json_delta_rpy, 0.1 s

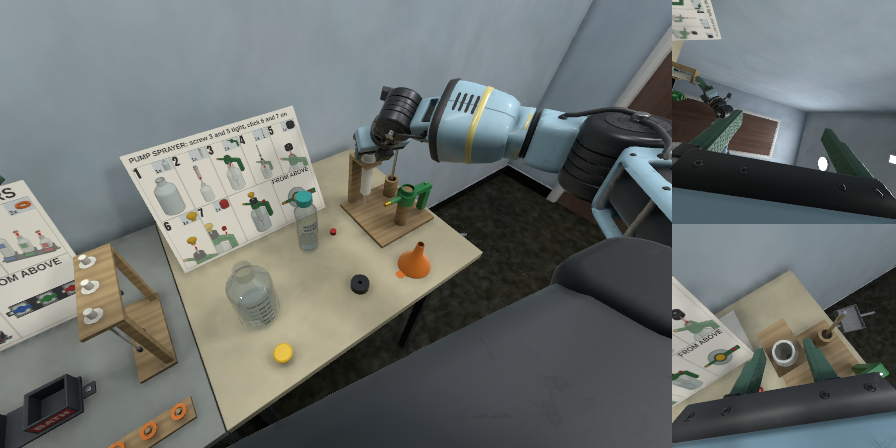R 682 -367 967, 60 -12 -79, -18 -98 1, 52. L 477 198 1269, 59 -78 21, 1 27 96, 110. Base. Head -24 47. Camera 145 -32 1387, 62 -28 -74, -41 -91 0

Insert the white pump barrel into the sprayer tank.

{"right": {"position": {"x": 0.4, "y": 0.1, "z": -0.4}, "grip": 0.43}}
